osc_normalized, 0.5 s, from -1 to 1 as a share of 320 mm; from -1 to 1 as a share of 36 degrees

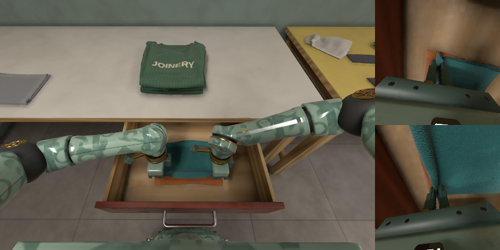R 359 -103 691, -16 0 -99, 99 -1 -16, 8. L 363 102 690, -16 1 -99, 99 1 -16, 8. Base. Head 0 55. Camera 170 0 1285, 57 0 -82, 0 -100 0

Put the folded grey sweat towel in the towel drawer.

[-0.024, -0.003, 0.003, 0.005, -0.003, 0.000, 0.09, -0.025, 0.000, 0.003, -0.003, -0.001, 0.000, 0.09, 0.000, 0.000, 0.000, 0.000, 0.000]
